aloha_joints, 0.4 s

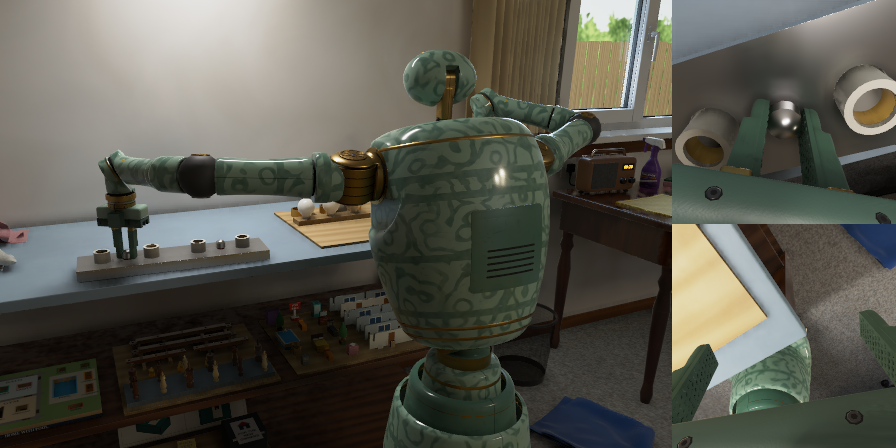R joints 138 72 -106 112 -118 124 16, 459 -369 171, 0 1 -100, -33 -94 -1, 110. L joints 117 77 -109 54 129 -103 156, 462 682 44, 0 -1 -100, -53 -85 1, 24. Torso joints 189. Base. Camera -985 778 522, 87 -40 -28, -41 -91 1
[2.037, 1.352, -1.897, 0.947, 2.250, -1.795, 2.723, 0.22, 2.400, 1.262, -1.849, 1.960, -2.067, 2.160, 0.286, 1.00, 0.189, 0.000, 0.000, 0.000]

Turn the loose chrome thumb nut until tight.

[2.002, 1.364, -1.846, 0.969, 2.222, -1.793, 1.881, 0.00, 2.397, 1.263, -1.850, 1.961, -2.066, 2.156, 0.287, 1.00, 0.190, 0.000, 0.000, 0.000]
